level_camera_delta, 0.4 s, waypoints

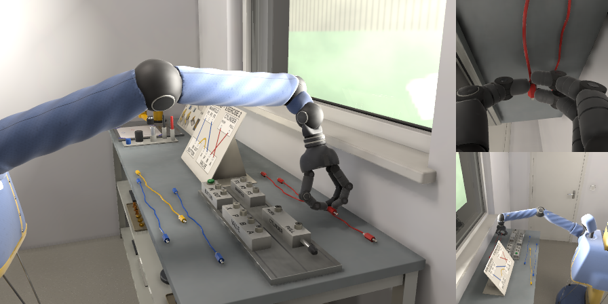R 276 482 1145, 19 95 -25, 95 -12 27, 3, tips 0 -14 159, 15 7 160, -15 15 162. Base. Camera 538, 0 27 96, 100 1 0

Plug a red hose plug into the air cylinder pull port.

R493475495498461485497t500519487i500487491m500480490 B500501500
